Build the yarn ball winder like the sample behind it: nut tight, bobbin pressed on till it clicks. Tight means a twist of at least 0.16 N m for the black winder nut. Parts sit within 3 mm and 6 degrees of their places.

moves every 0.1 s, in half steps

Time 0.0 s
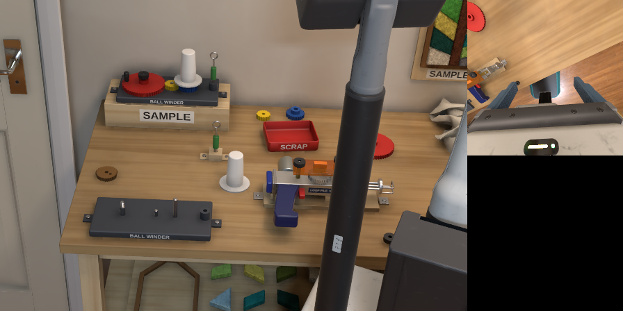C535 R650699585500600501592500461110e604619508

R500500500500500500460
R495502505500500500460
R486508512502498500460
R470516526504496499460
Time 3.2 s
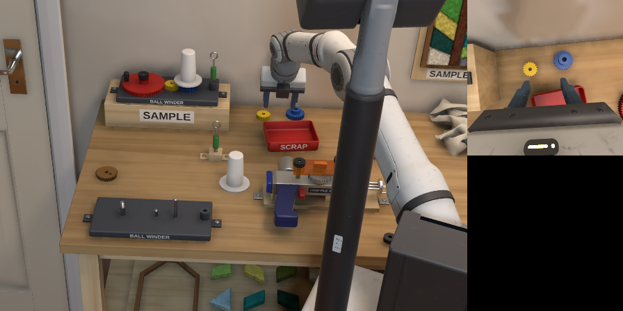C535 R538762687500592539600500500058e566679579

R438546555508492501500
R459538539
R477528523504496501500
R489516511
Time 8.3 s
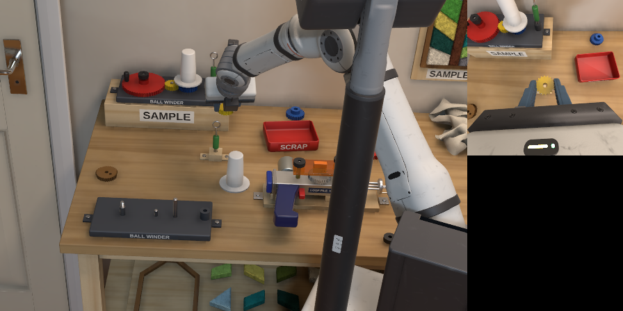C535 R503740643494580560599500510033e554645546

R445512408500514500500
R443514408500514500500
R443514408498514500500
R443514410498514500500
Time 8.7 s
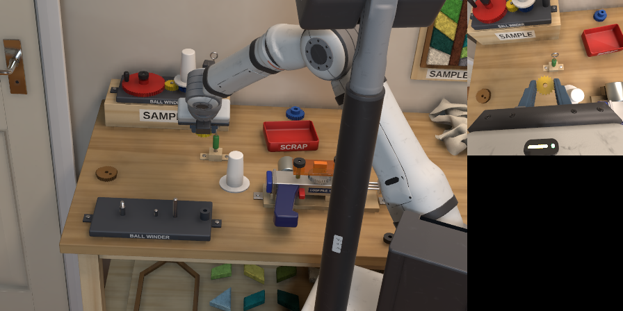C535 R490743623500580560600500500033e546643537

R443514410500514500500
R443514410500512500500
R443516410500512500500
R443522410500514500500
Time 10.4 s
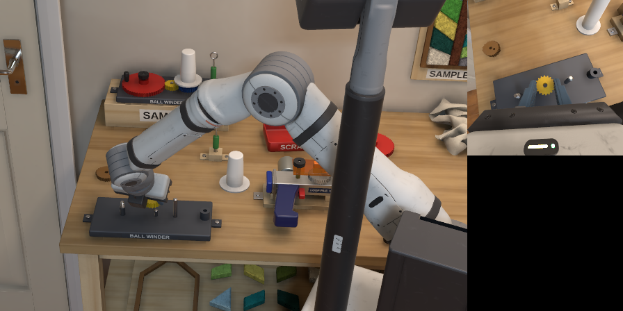C535 R465761584514580558597500477033e522655521

R508506499
R510510499
R510514499
R506516499
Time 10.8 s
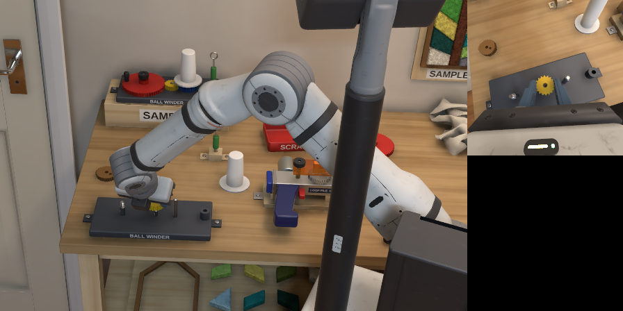C535 R467764583514580559597500477033e522655521

R502518500
R500516500
R500516500
R500520500
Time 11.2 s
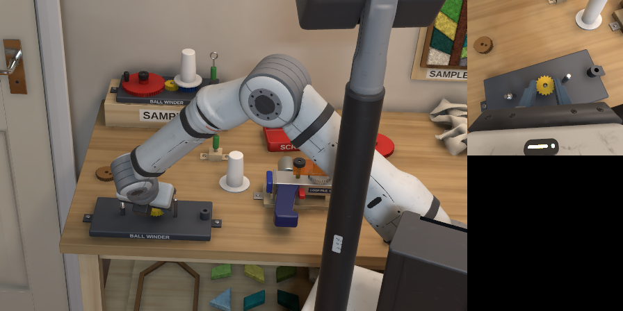C535 R467767583514580558597500477033e521657522

R500522500
R500514500
hold
hold
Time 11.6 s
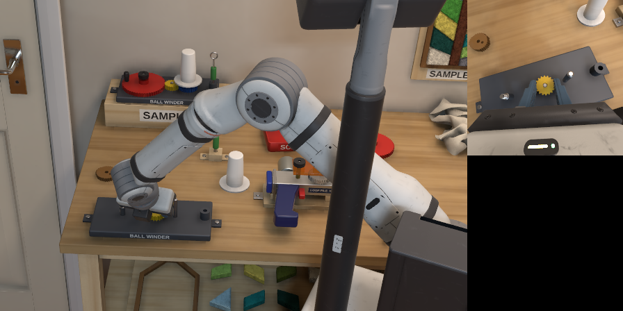C535 R467770583513580559597500477033e520659522

R500502500500500500510
hold
hold
hold
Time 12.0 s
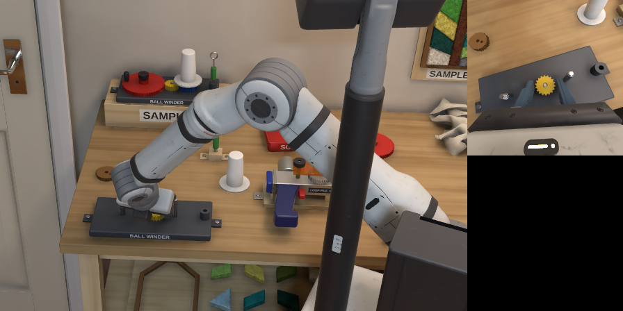C535 R467770583513580559597500477043e520659522

R500490500
R500478500
R502456500
R503432504498498500500
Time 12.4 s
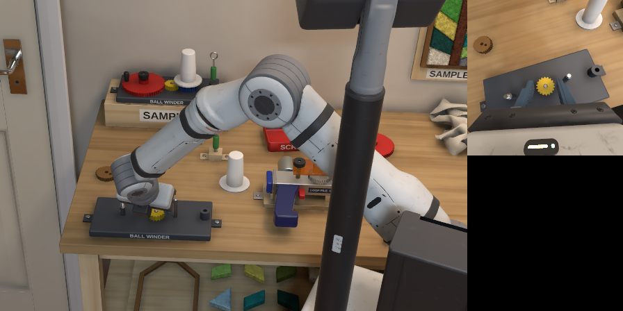C535 R467766583513580559597500477043e522656522

R514418520496496499500
R531420544496494501500
R546436566496494501507
R558456580496494499500
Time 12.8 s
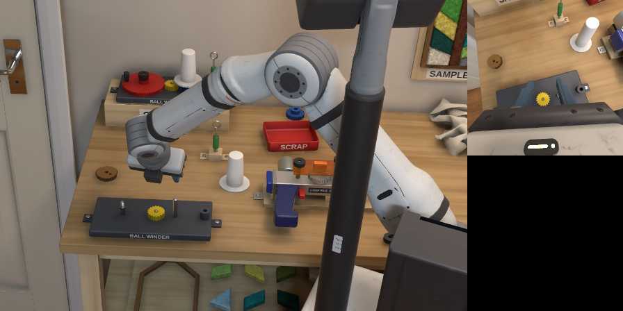C535 R474749592511582557598500481043e532646524

R561474587494494499500
R563484589494494501500
R563490589496494501500
R565496589496492501500
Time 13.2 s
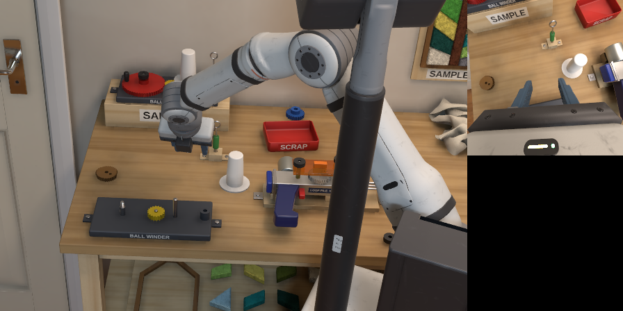C535 R487745611508584554599500486050e542643532

R563498589496492501500
R565498589496494499500
R565500589496494499500
R563500589494494501500
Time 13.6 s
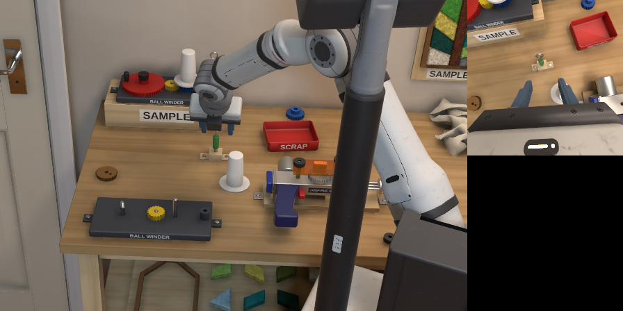C535 R501745630504586551600500491050e549644542

R565500589494494501500
R563498589496492499500
R563500587496492499500
R565498589496494499500
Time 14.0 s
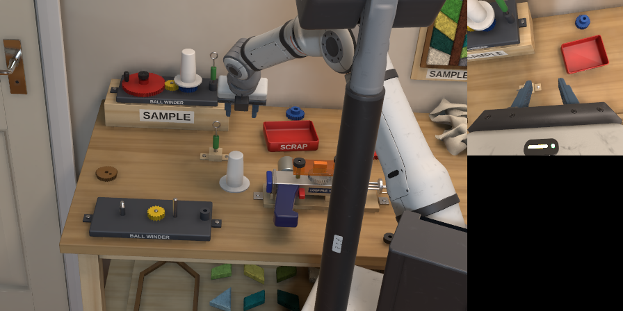C535 R515745650501588548600500497050e556649553

R565500589496494499500
R563500589496492499500
R565500587496492499500
R565502589496494501500
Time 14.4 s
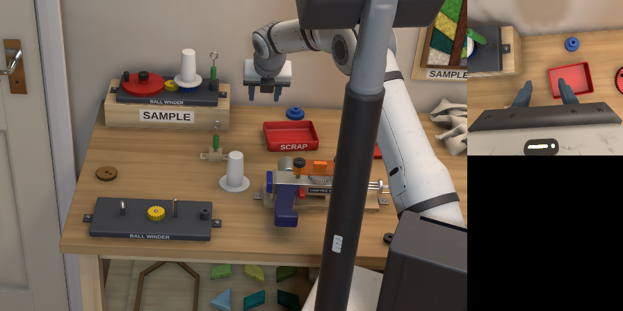C535 R530745669499590545600500502050e563657564

R563508589494494501500
R563516587494494499500
R562530583496492499500
R558546578496492499500
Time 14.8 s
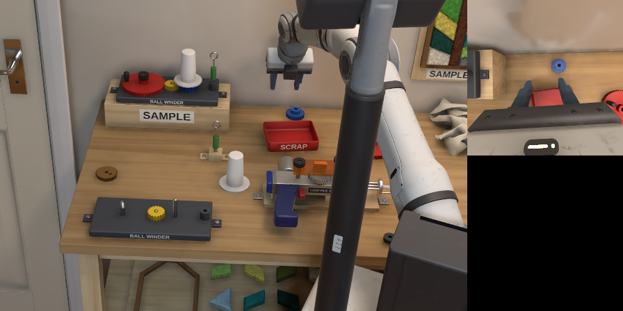C535 R544748688497592540600500507050e569674577

R548562567496494499500
R532574547498494500500
R519566527500496500500
R509548511500498500500
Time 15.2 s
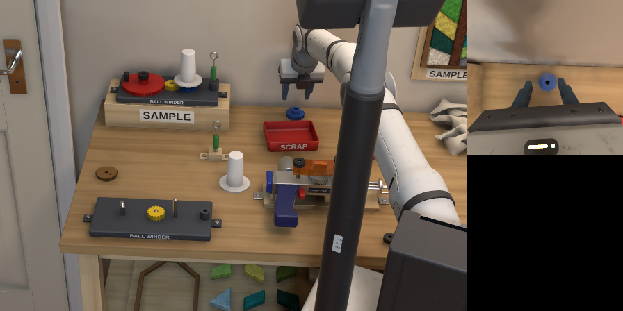C535 R552763699496593537599500511050e573696587

R502526502500498500500
R498510500
hold
hold
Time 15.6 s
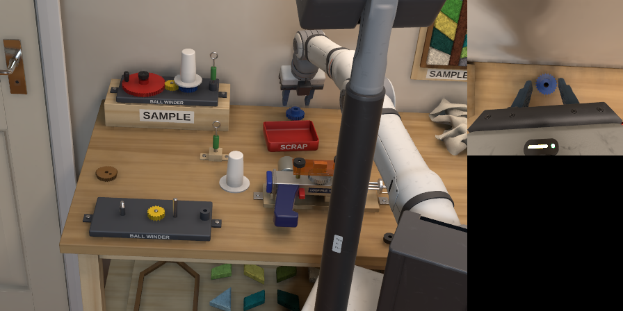C535 R552767699495593537599500512050e573699587

hold
hold
hold
R500498500
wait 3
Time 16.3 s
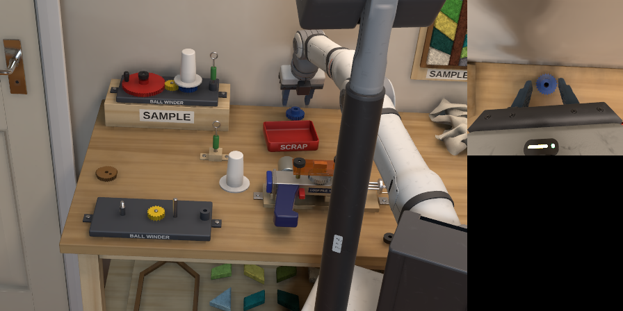C535 R552766699495593537599500512050e573699587

R500508498
R503518496
R503524496
R503522496
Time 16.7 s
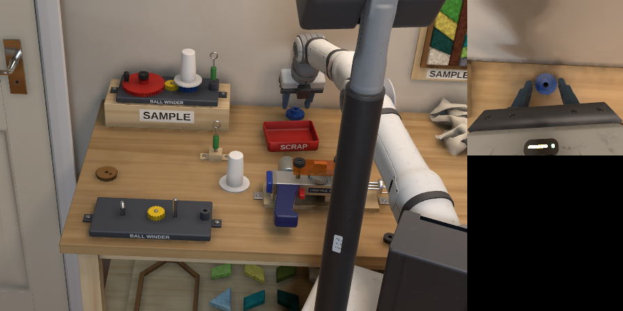C535 R552770699495593537599500512050e573699587

R503514496
hold
R500500500
R498500500500500500460
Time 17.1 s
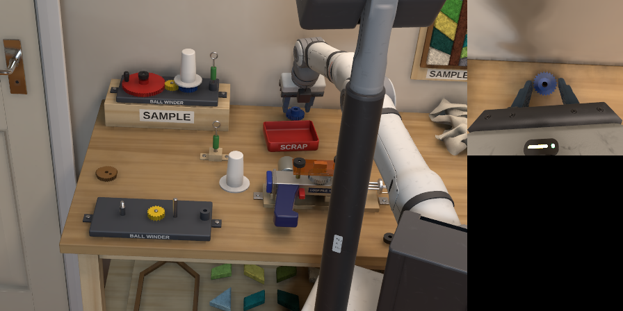C535 R552771698495593537599500512050e573699587

R498500500500500500460
R500498500500500500460
hold
R500500500500500500460
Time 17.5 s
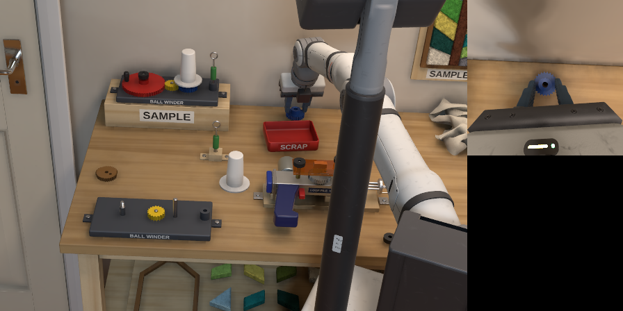C535 R552772698495593537599500512032e573699587

hold
hold
hold
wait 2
R500486500
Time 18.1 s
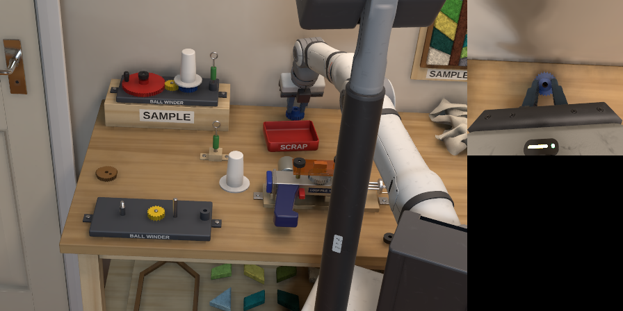C535 R552772698495593537599500512024e573699587

R499472496500498500500
R490450483500494500500
R476438467500492500500
R461436444500488500500
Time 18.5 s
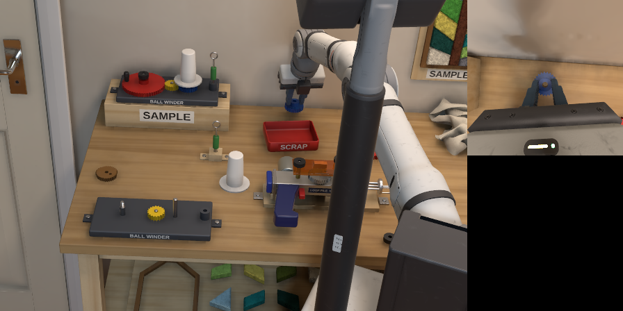C535 R550762695494593537599500516024e573688584

R451448425498486500500
R447460414498488500500
R443470412500488500500
R441478412500486500500
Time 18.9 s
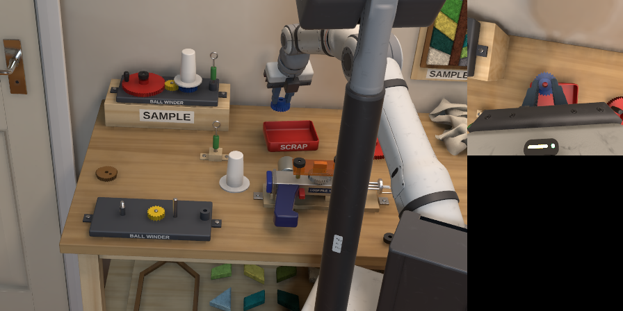C535 R538753677490592537597500525024e569666573

R441482410498486500500
R439484409498486500500
R439484409498486500500
R441484410500486500500
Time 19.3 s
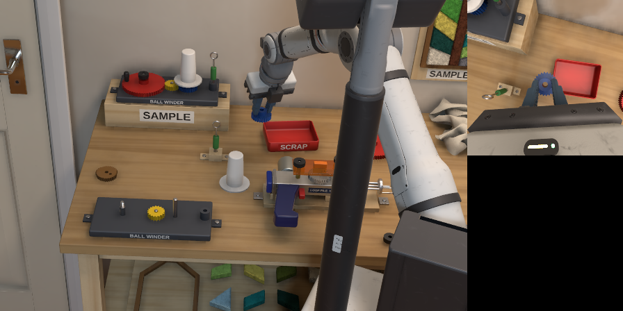C535 R525750658487593535594500535024e564653561

R441486410500486500500
R441486410498486500500
R441486410498486500500
R441484412500486500500
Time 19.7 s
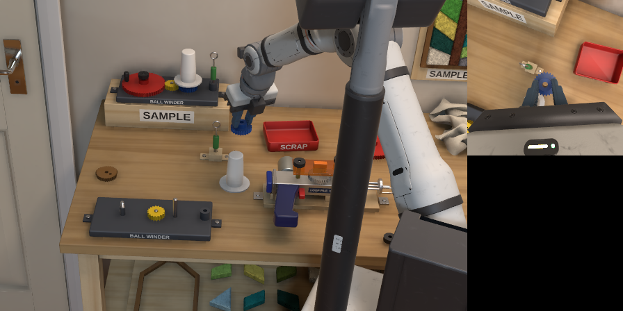C535 R512747638483593534589500545024e560644550

R441484410500488500500
R441486410498488500500
R441488410498486500500
R441488410500486500500
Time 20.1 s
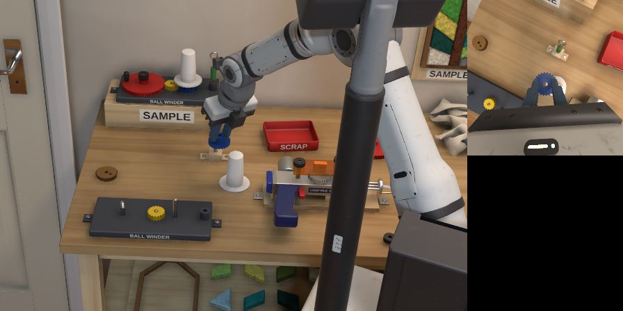C535 R499744619480593532585500553024e557638539

R439490409500486502500
R439498407498486502500
R441506412498486500500
R448520421500488500500
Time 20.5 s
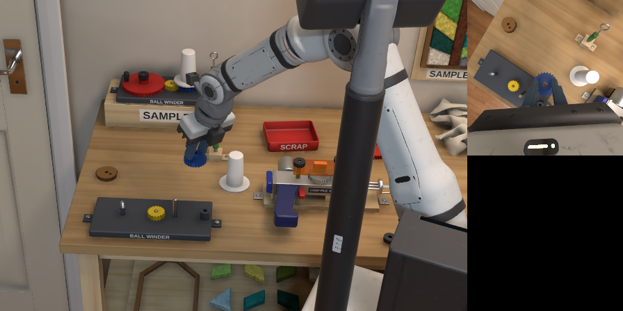C535 R486744599477593529579500562024e553635530

R458532436500490500500
R475534460500492500500
R490530483500494500500
R499516496
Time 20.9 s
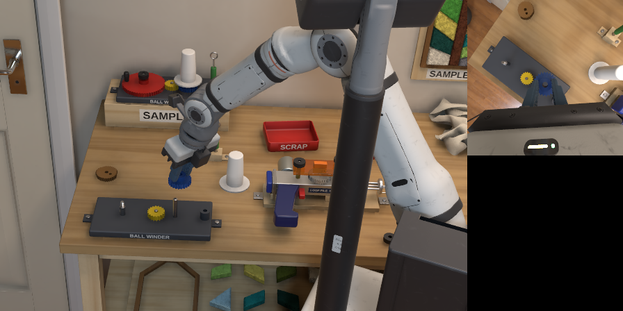C535 R480750589475593528575499567024e549637528

R500504500
hold
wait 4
R500500502
hold
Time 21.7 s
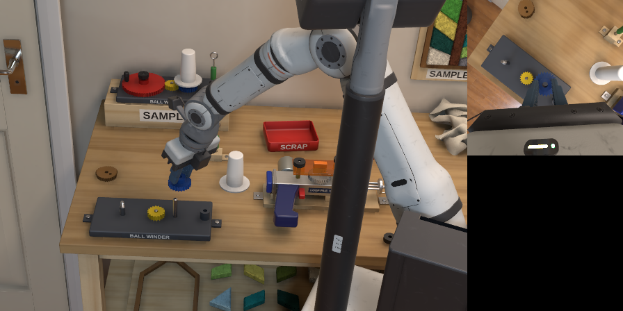C535 R480751590475593528574500567024e548637528

hold
hold
R498502488
R495504475
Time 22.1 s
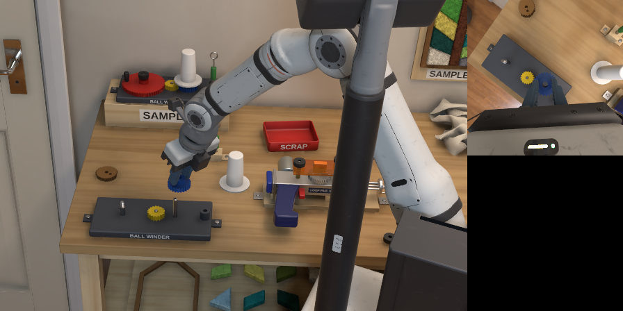C535 R479751588475593528575500567024e548637528

R492508467
R492512465
R495514477
R497514492
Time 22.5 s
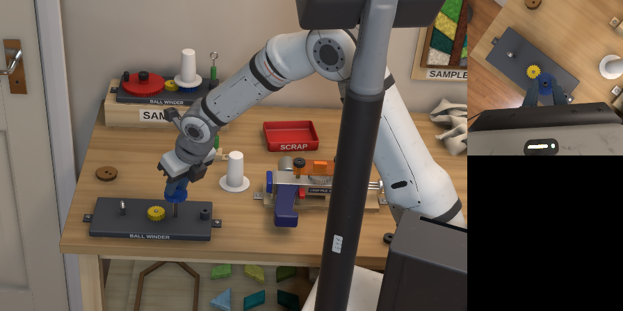C535 R478754582475593528575500567024e547637525

R500516500
R500518500
R500530500
R502542498
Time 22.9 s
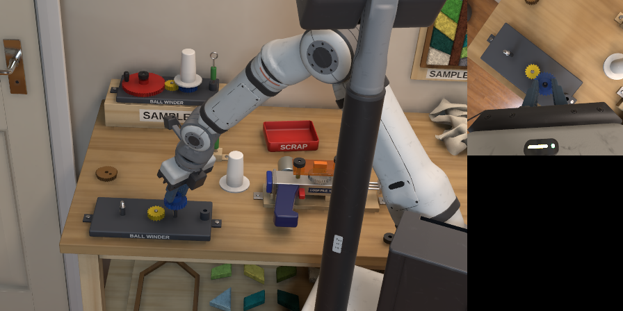C535 R478759582475593528574500567024e545639527

R502546500
R502542498
R502530498
R502518498
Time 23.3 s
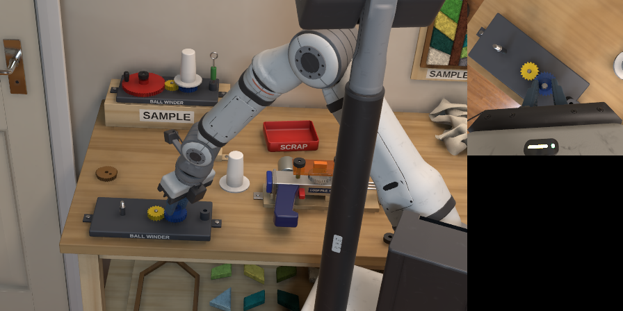C535 R478767583475593528574500567024e541643530

hold
hold
R502502498498500500514
hold
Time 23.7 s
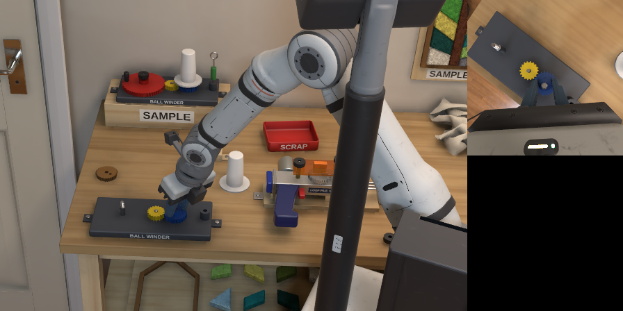C535 R478768582475593528574500567032e540643530

R500500500
hold
R500496500
R500486500
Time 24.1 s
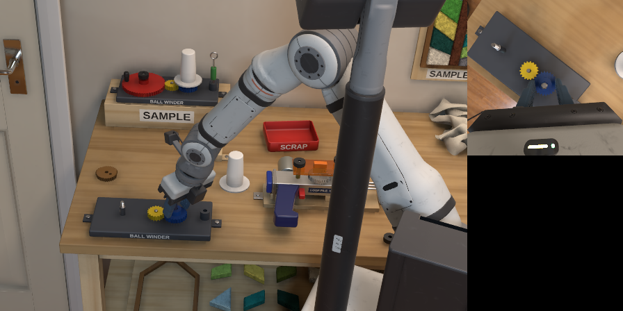C535 R478767582475593527574500567038e540643530

R500472500
R504446503498500498500
R509424507
R528414518497500496500
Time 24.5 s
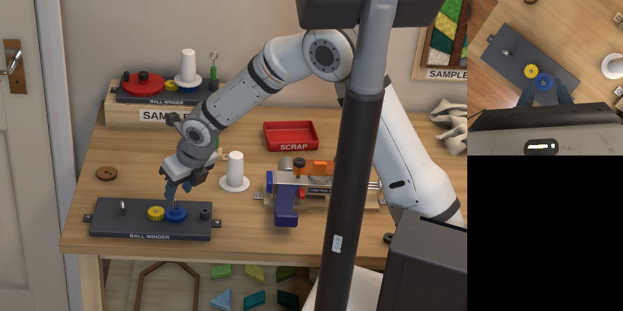C535 R479755583476593527574500567038e546638527

R548422531495500495510
R568450547493500495500
R581478557493500495500
R587498562495500495500
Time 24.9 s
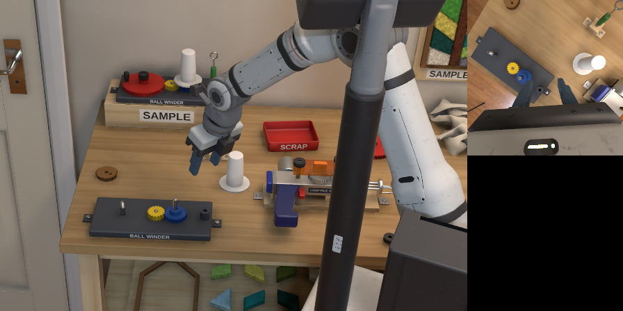C535 R495745594479595522574501567048e556633528

R589506562495500495500
R591508562495500493500
R589510562495500493500
R589510560497500496500
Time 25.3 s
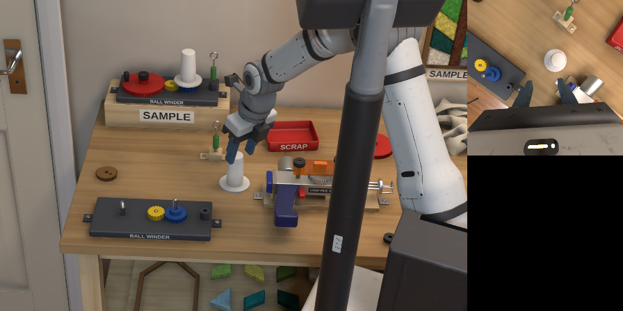C535 R514747607483597518574501567048e563633535

R589510560497500496500
R589508560495502493500
R589510562495502493500
R589508562495500495500
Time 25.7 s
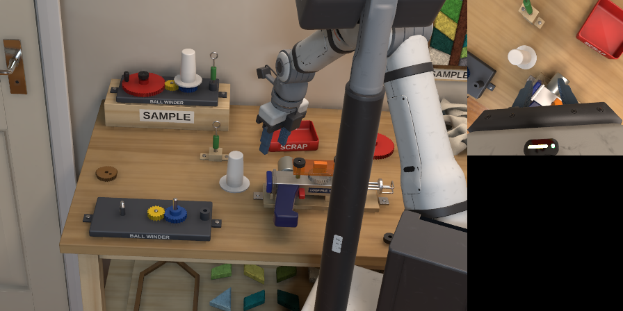C535 R534749620487598514575500567048e570636543

R591508560495500495500
R589510560495500493500
R589510560495500493500
R589508562495500495500
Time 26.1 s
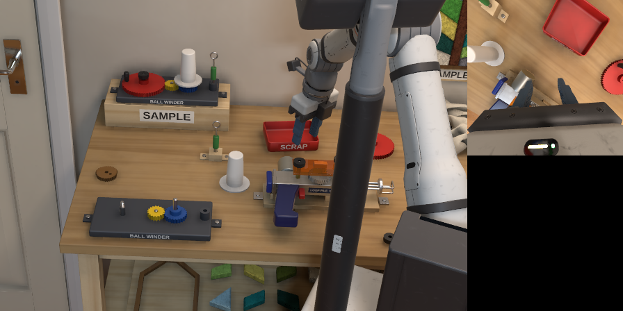C535 R553751633490599510574501567048e577641552

R589508562497500496500
R589510560497500494500
R589510560495500493500
R589510560495500495500
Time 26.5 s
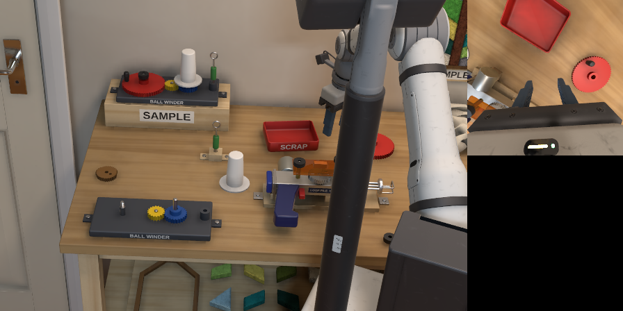C535 R573753646494600506574501567048e584648562

R589510562495500495500
R587510560497500494500
R585516559497500494500
R576528552497500496500
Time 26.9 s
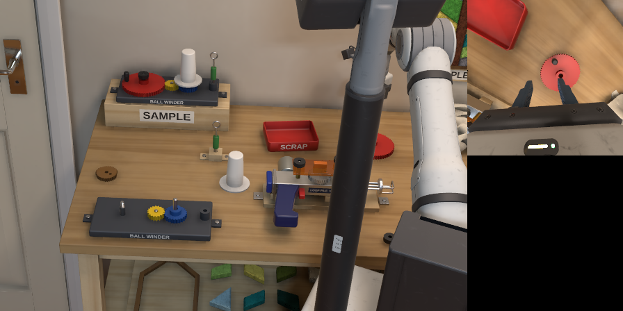C535 R592756659498600502574500567048e592659572

R561540540497500496500
R537538525497502496500
R515528510
R504514503
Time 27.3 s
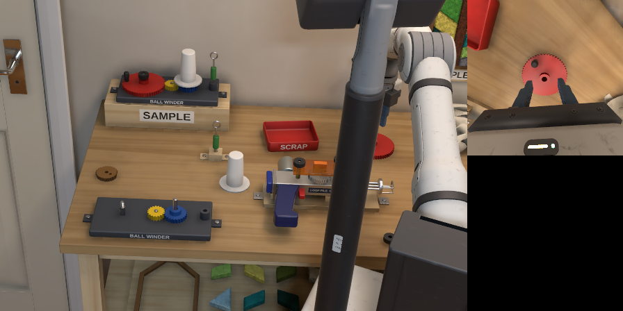C535 R599764664500600500575500567048e596669579

hold
hold
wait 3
R498500498
hold
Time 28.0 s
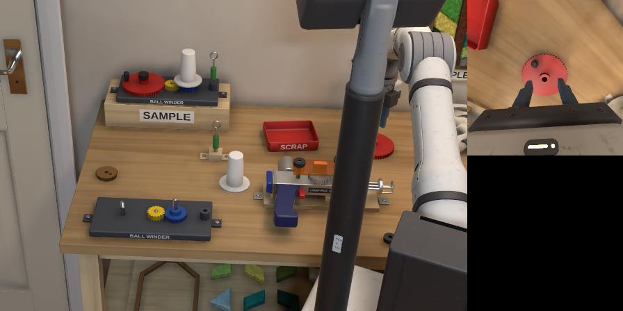C535 R599764664500600500575500567048e596669579

hold
hold
R500506500
R502516498
R503530496
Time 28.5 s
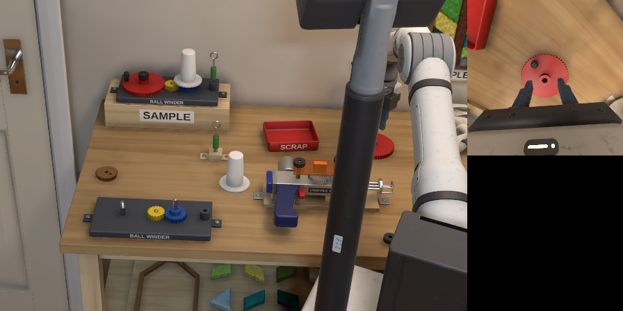C535 R599766664500600500575500567048e596670579

R503538496
R501534496
R501524496
R500510498
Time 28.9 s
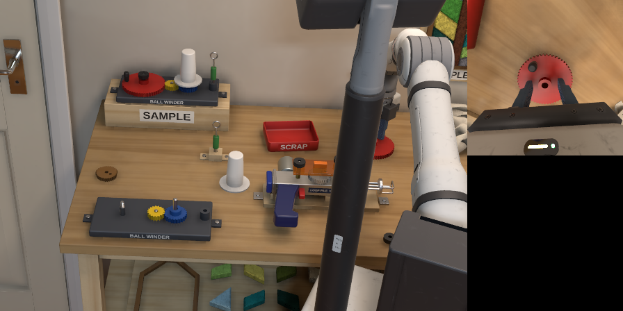C535 R599773663500600500575500567048e596672580

hold
R500500500
R500500500500500500460
R500500500500500500460
R500498500500500500460
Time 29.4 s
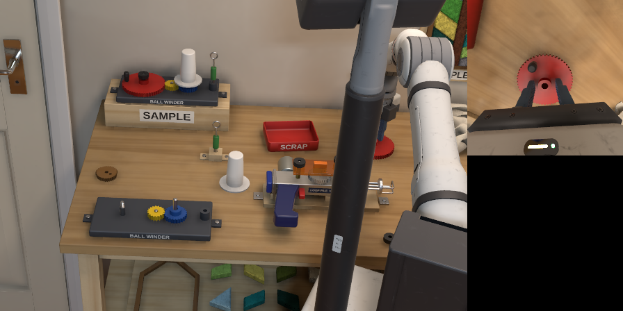C535 R599773663500600500575500567035e596673581

R500498500500500500461
hold
hold
hold
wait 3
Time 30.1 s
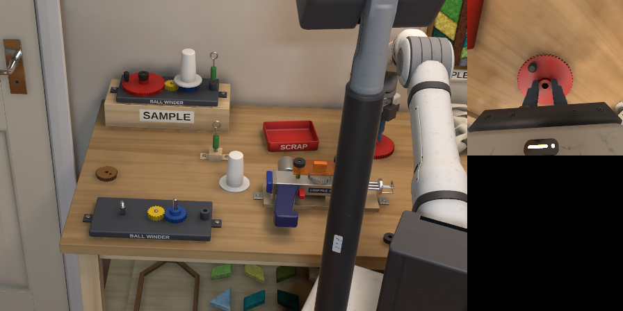C535 R599773663500600500575500566024e596673581

R500486500
R500470498500498500500
R494442497500496500500
R489418494500494500500
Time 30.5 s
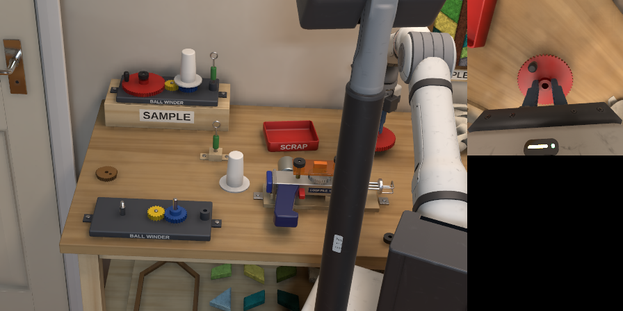C535 R598764663500600500573500568024e596669579

R472404486500494500500
R457406474500492500500
R436420465500492500500
R423438458500492500500
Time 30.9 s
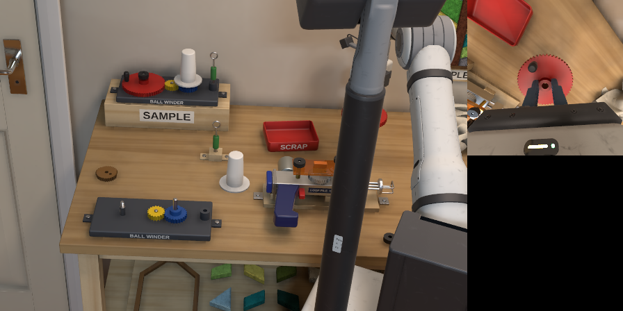C535 R587746657500600500569500572024e592657571

R411458452500492500500
R406472449498492500500
R404484449498492500500
R404494449500492502500
